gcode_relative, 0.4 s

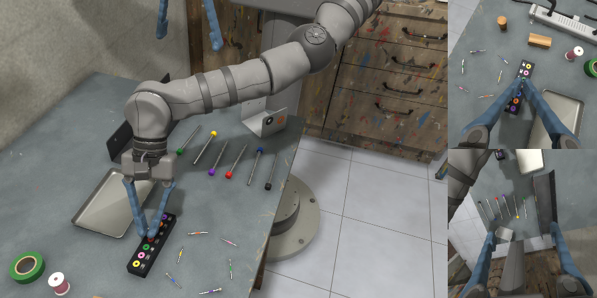R 400 -115 311, 0 0 -100, 2 -100 0, 124. L 730 -47 61, 47 14 -87, 28 -96 0, 1. Camera 1042 263 686, -66 -30 -69, -42 91 0

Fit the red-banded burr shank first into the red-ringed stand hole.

T2 G91 G1 X0.1 Y0.2 Z-8.5 A0.0 B0.0 C0.0 S0.0
